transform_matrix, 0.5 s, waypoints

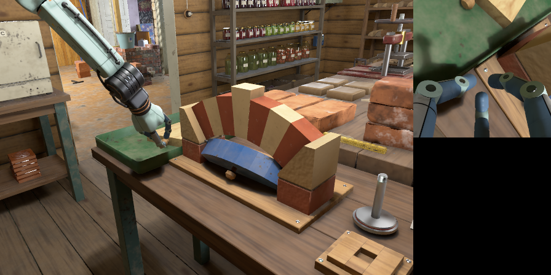R 499 -204 89, 53 18 -83, 37 -93 4, 18, tips 0 -17 147, 15 9 147, -15 8 146. Base. Camera -78 -928 454, 68 63 -37, 67 -75 -4
matrix: 0.763 0.372 0.528 0.499 0.329 -0.927 0.178 -0.204 0.556 0.038 -0.831 0.089; gripper: 0.018; thumb: 0.000 -0.017 0.147; index: 0.015 0.009 0.147; middle: -0.015 0.008 0.146
base: 0.000 0.000 0.000

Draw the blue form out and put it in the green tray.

matrix: 0.387 0.198 0.901 0.497 0.380 -0.924 0.039 -0.328 0.840 0.327 -0.433 0.059; gripper: 0.016; thumb: 0.000 -0.016 0.146; index: 0.014 0.009 0.147
